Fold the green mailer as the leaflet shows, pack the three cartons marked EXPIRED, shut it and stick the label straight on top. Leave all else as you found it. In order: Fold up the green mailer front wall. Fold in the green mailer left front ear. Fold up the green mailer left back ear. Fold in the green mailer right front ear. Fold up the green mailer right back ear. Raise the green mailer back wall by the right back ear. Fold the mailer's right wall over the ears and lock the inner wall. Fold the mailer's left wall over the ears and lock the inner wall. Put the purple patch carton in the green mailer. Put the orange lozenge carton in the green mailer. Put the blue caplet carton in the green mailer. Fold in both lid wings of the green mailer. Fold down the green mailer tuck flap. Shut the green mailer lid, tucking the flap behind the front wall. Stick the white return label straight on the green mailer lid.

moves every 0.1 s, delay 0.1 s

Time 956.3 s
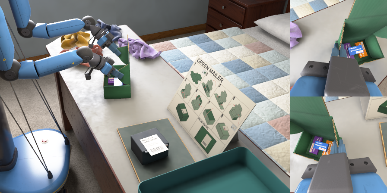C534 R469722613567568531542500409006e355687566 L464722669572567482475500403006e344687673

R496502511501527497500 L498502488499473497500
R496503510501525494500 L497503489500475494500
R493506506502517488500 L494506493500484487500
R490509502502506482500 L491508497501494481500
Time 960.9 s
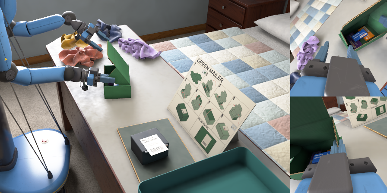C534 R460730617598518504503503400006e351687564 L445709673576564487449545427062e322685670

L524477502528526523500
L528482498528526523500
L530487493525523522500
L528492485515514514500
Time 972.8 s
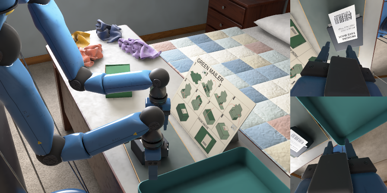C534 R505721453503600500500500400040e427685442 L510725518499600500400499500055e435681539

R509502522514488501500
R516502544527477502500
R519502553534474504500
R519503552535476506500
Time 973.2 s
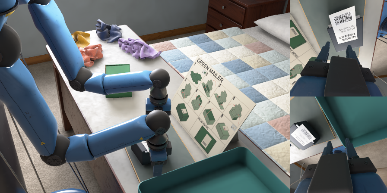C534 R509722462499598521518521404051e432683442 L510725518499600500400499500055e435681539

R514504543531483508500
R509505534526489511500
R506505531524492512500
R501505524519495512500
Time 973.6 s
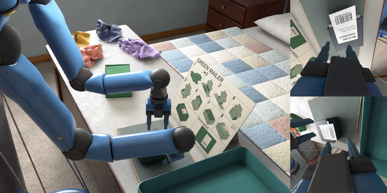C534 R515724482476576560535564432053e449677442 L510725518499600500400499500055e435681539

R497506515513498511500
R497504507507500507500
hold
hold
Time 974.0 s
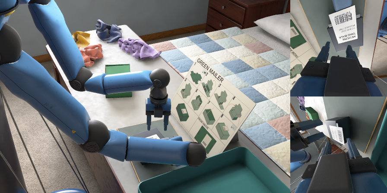C534 R515726489463558573527581449053e460670443 L510725518499600500400499500055e435681539

R500500500500500500500
hold
R498502503
R494508510
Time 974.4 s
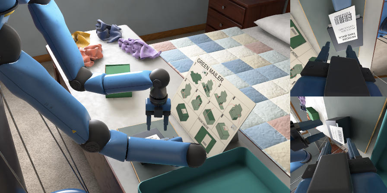C534 R515726489463557573526582449053e460670442 L510725518499600500400499500055e435681539

R491513515499500501500
R490513517
R492511514
R494507510
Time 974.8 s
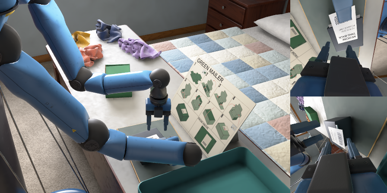C534 R512730494462557573525582449053e458671445 L510725518499600500400499500055e435681539

R497504506
hold
hold
R500500500500500499460
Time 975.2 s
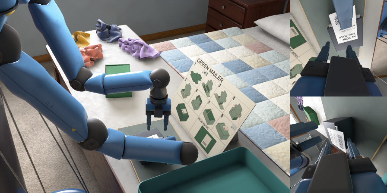C534 R510733498462557573525582449053e458672446 L510725518499600500400499500055e435681539

R500500500500500500460
R500499500500500500460
hold
hold
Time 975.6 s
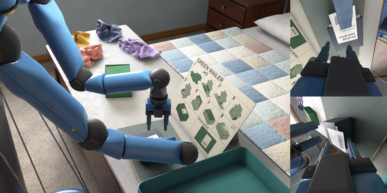C534 R510733498462557573526582449053e457672446 L510725518499600500400499500055e435681539

R500500500500500500460
R500500500500500500473
hold
hold
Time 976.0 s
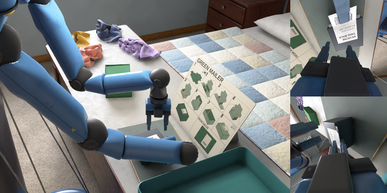C534 R510733498463558573526582449013e457672446 L510725518499600500400499500055e435681539

hold
hold
hold
hold
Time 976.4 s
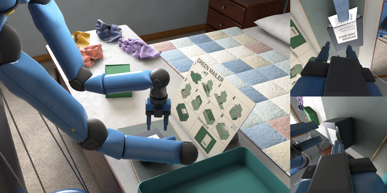C534 R510733498462557573526582449000e458672446 L510725518499600500400499500055e435681539

hold
R501491497 L521499499498500500460
R503479494 L542498497495500499460
R504467492501500501500 L550497497494499499460
R503461494 L550498496494499499500
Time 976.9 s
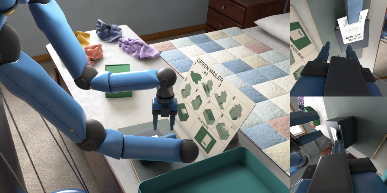C534 R510730498463558573526582449000e456673445 L516725517499600497400499500055e443678538

R501464497501500501500 L550497497494500499460
R499473499 L546497497494500499500
R499486500 L527497499
L509498500
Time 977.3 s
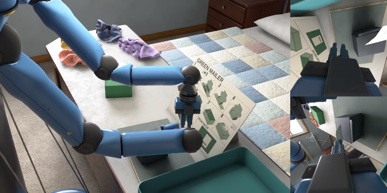C534 R511714495462556573525583449000e454674444 L541724516499599487400499499015e462665537

hold
hold
hold
hold
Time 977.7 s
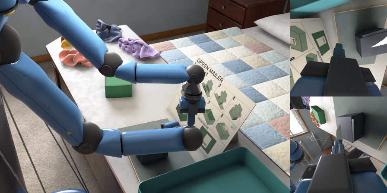C534 R511713495462556574525583450000e454674444 L543724516500599487400500499000e464663537

hold
B498504500
B494511501
B489519502
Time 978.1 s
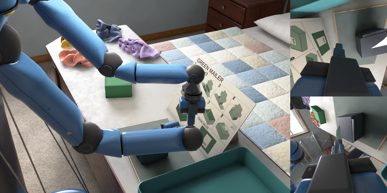C534 R511713495462556574525583450000e454674445 L543724516500599487400500499000e464663538

R498498503 B484526502
B480532503
L498499502 B477538504
B476541504
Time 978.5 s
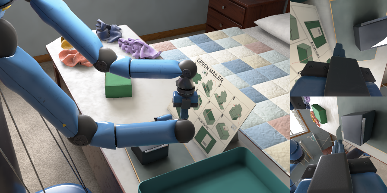C534 R506713505461556574525583450000e447674456 L537724525500599487400500499000e457663549

B474544503
B473545504
B473545504
B474544504
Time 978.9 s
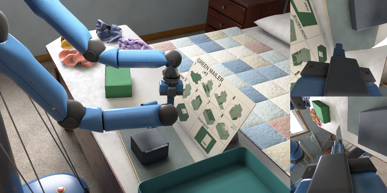C534 R492713527461556573526583450000e435674476 L523724548500599487400500497000e443663569

B475542504
B477538503
B480533503
B484527502
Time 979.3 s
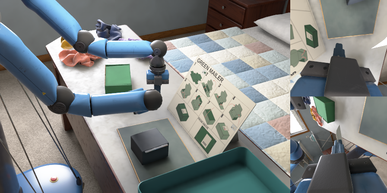C534 R479713548460556572526583450000e424674495 L510724569500599486400500496000e431663588

B488521502
B492513501
B496506501
B499505501
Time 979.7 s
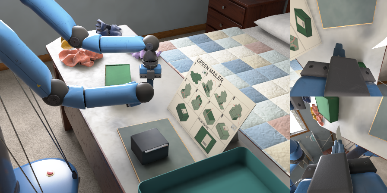C534 R473713557459556572527583451000e418674504 L504724579501599486400500496000e424663597

B498511501
B495520502
B492530503
B490538504
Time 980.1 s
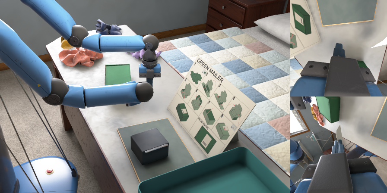C534 R472714561459555572526583451000e416674509 L503724583500599487400500495000e422663602

B489544504
B488549505
B487552505
B487552505
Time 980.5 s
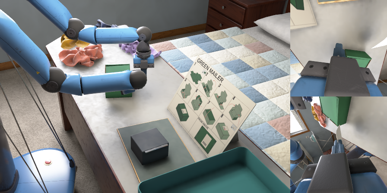C534 R465713583458556571528583451000e411674529 L495724605501599487400500494000e416663622

B487551505
B487551505
B488548505
B489542504
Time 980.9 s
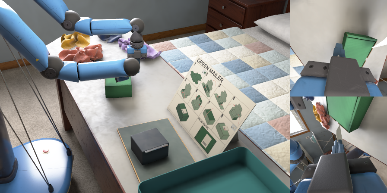C534 R457713607457556571528583452000e403674552 L487724630501599487400500492000e407663646

B491536504
B493529503
B495520502
B497511501
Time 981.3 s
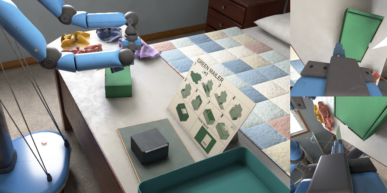C534 R451713625456556570529583452000e398674570 L480724648501599486400500491000e400663663

R500500498
hold
hold
hold
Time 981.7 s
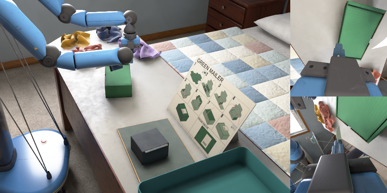C534 R449713628456556570529583452000e397674572 L479724651501599486400500491000e399663666

hold
hold
hold
hold
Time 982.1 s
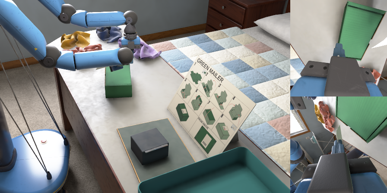C534 R450713628456556570529583452000e397674572 L479724651501599487400500491000e399663666

hold
R503501504501518500500 L501510502
R506501508501535500500 L502519505
R505502508501541500500 L500513504
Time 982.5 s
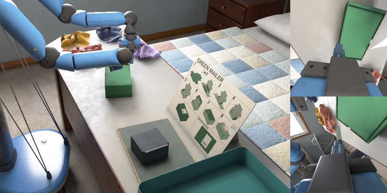C534 R450714629464556575524583449000e393676571 L480726651501599487400500491000e399663666

R505503508502542500500
R505506507502542500500
R506507506502542499500
R506506506502539499500
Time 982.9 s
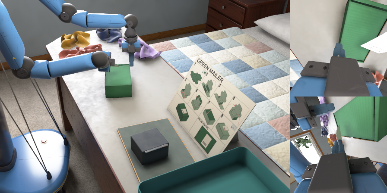C534 R453715632515555582490584446000e366685567 L480729652501599487400500491000e400663666

R505506505501536499500
R504505504501532499500
R503504504501526498500
R503503504500522498500
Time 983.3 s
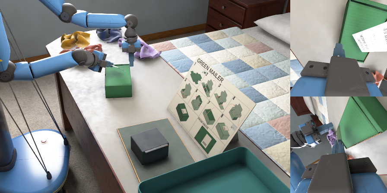C534 R455718634556553563464585461000e349687563 L480729652501599487400500491000e400663666

R502504504500521499500
R502504503501521500500
R503503503501522500500 L500500500
R503503503500522499500
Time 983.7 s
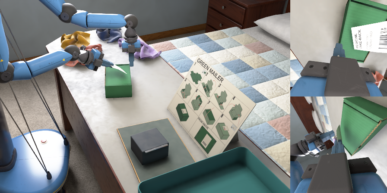C534 R456720636575552542455586474000e349687562 L480729652501599487400500491000e400663666

R503503503500522498500
R503503502500521499500
R503501502501518499500
R502500501501511499500
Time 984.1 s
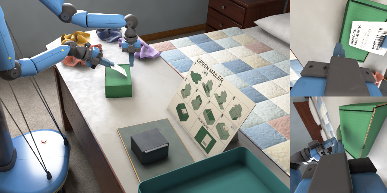C534 R457721637585550516451586490000e355687568 L480729652501599487400500491000e400663666

hold
hold
hold
hold
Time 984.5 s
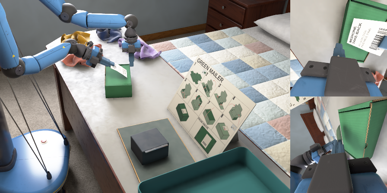C534 R458721638587550508451587496000e357686571 L480729652501599487400500491000e400663666

hold
R499500500
hold
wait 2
R501507501 L497501487
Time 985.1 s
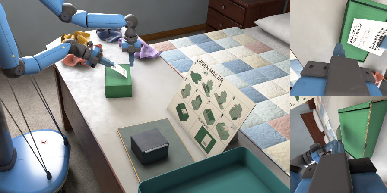C534 R458721638586550508451587496000e357686571 L480729652501599487400500491000e400663666

R501516501500500501500 L492502474499499499500
R497520500 L487505470
R493520499 L484507472500500500500
R492519500 L486510477
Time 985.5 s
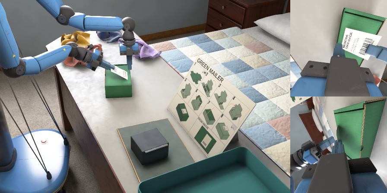C534 R457727638586550508450586496000e357686572 L477731643502599486400501490000e397665663

R494517500 L489514484
R497510500 L493516492
R500503500500500500516 L497515498
R500499500 L499509500
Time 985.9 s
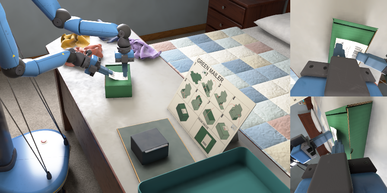C534 R455734638586550508450586496000e357686572 L472736636502599486400500490000e393668660

R500497500
hold
R500499500
R498498500
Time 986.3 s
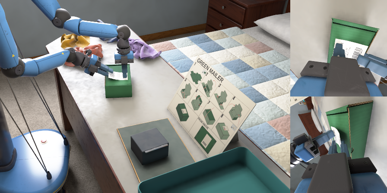C534 R455733638586550508450587496016e357686571 L472737636502599486400501490000e393667660

R495497499
R488497499
R481497498
R477498498
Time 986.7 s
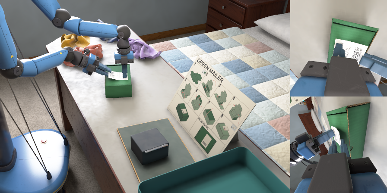C534 R452732638586550508450587496016e355687570 L472737636502599486400501490000e393667660

R476497495
R477491483
R479486469500500500540 L500506501
R479488462500500500540 L499500500
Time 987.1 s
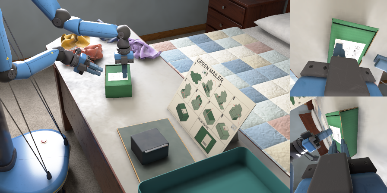C534 R442730635586550508450587496016e349687561 L472737636502599486400501490000e393667660

R479492460500500500540 L496494500
R478495459500500500540 L484492499
R478496462499500500540 L472496498
R486497478499500499531 L477506499
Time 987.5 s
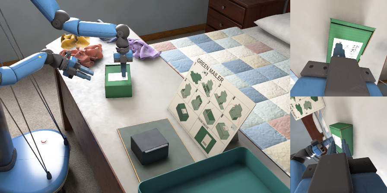C534 R431726616586551508449586496029e339684544 L469735635502599486400500490000e389670660

R496499493500501499500 L491513500
L500512500
R502501501 L502505500
L501500500
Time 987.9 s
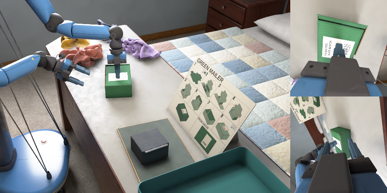C534 R427725610586550507450587495060e335682539 L463737635502599486400501490000e384674661

L499494500
L485492498
L471496497
L477506499
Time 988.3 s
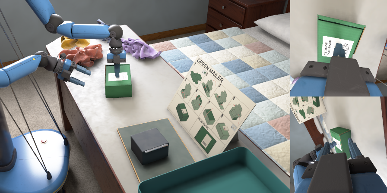C534 R428725610586550507450586495060e336682539 L462736635502599486400500490000e381676661

L492513500
L500511500
L501505500
L501498500
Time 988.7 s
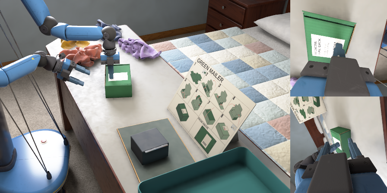C534 R427725610586550507450587495060e336682539 L454738634502599486400501490000e376678662

L501488501
L502476509
L502471517
L500481513
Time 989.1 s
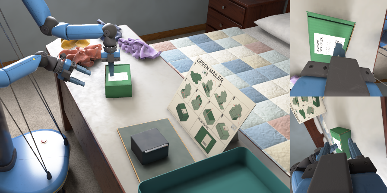C534 R428725610586550507450586495060e336682539 L455733636502599486400500490000e376678662

L500494505
hold
hold
hold
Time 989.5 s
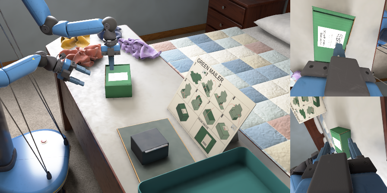C534 R427725610586550507450587495060e336682539 L455728639502599486400500490000e376678663

hold
L498492519
L496486539500500500540
L496489547500500500540
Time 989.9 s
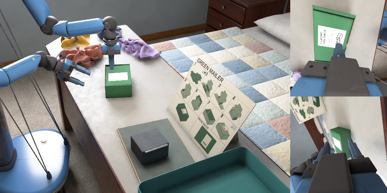C534 R427725610586550507450587495060e336682539 L455727643502599486400500491000e376679664

L496493548500500500540
L496495548500500500540
L495497548500500500540
L496497548501500500540
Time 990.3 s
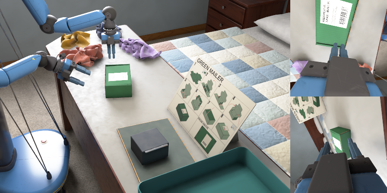C534 R427725610586550507450587495060e336682539 L453723664502599485400500490018e373680671

L496497545501500500528
L497498527
L499500508
hold
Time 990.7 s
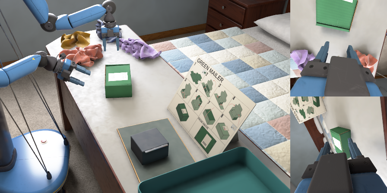C534 R427725610586550507450587495060e336682539 L451722682502599486400501490060e373680677

hold
hold
hold
hold
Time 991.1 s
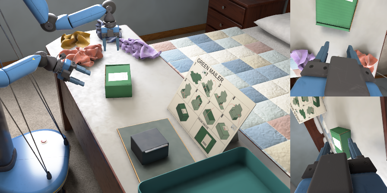C534 R427725610586550507450587495060e336682539 L451722681502599486400501491060e373680677

hold
hold
hold
hold
